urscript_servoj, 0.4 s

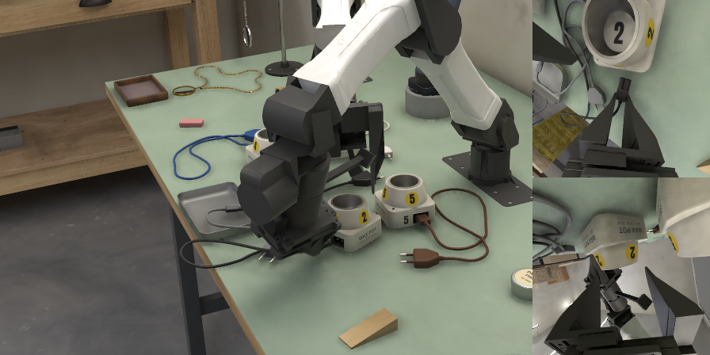R joints 66 66 39 8 87 2, 344 365 878, 33 87 -38, -93 37 5, 75. L joints -26 41 73 72 70 -9, 419 415 828, 6 -35 -93, -29 89 -35, 17. Camera 801 1421 1470, -27 -85 -44, -94 34 -7
servoj([1.1523, 1.1489, 0.6744, 0.1326, 1.5181, 0.0322]) # right
rq_move(1) # right
servoj([-0.4473, 0.7122, 1.2809, 1.2518, 1.2200, -0.1642]) # left
rq_move(198) # left

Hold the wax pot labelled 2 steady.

servoj([1.1539, 1.1534, 0.6708, 0.1195, 1.5222, 0.0322]) # right
servoj([-0.4495, 0.7178, 1.2877, 1.2491, 1.2221, -0.1665]) # left
rq_move(232) # left
